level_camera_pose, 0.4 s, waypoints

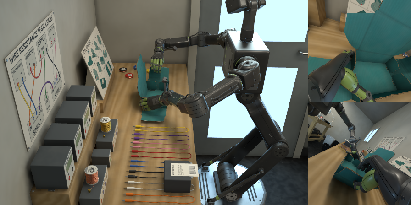R 33 944 1897, -6 83 -55, -9 -56 -83, 40, tips 16 21 124, 21 75 125, 4 78 125, -12 78 121, -27 80 109. L 5 1008 1655, 11 56 82, 98 -21 2, 96, tips 27 37 107, 22 -129 109, 4 -128 111, -12 -122 112, -28 -119 90. Base. Camera 1051, 0 53 85, 100 0 0
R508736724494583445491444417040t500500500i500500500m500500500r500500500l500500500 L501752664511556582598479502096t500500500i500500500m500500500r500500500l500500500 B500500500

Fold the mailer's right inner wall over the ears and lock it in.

R507731716494583445491444417049t499492500i500501500m500499500 L502755664509557582598481503096t488497503i500503502m500502501r499500500l499501501
